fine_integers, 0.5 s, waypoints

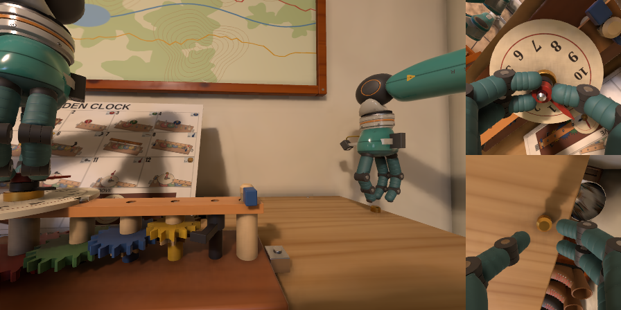R 528 -354 41, 0 0 -100, 25 -97 0, 25, tips 0 -22 146, 12 21 147, -12 21 147. L 374 203 98, -8 -3 -100, 74 67 -8, 10, tips 0 15 130, 12 -9 130, -12 -13 130. Base. Camera 197 -6 123, 100 -6 2, -6 -100 0
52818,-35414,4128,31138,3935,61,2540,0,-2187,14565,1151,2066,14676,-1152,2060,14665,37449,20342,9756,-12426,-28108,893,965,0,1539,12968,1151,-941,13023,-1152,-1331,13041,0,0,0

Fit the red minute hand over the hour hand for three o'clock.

52813,-35420,4136,31138,3935,63,2570,0,-2245,14539,1151,2053,14645,-1152,2092,14662,37454,20344,9698,-12424,-28116,895,812,0,1539,13067,1151,-883,12986,-1152,-1227,13033,3,2,0
